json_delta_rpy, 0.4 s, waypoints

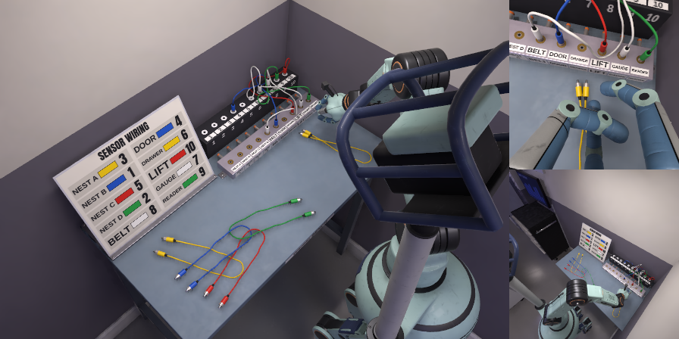R 501 -256 119, 68 5 -73, -21 -94 -26, 26, tips 0 28 102, 15 9 147, -15 8 146. Base. Camera -89 673 1240, 41 -43 -80, -72 -70 0

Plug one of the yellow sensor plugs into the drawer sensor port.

{"arm": {"position": {"x": -29.0, "y": 6.8, "z": -19.5}, "rotation": {"roll": 18.3, "pitch": 7.2, "yaw": -16.8}, "thumb": {"thumb_x": 0.0, "thumb_y": -0.1, "thumb_z": 0.1}, "index": {"index_x": -0.1, "index_y": 0.0, "index_z": 0.0}, "middle": {"middle_x": 0.1, "middle_y": 0.0, "middle_z": 0.0}}}
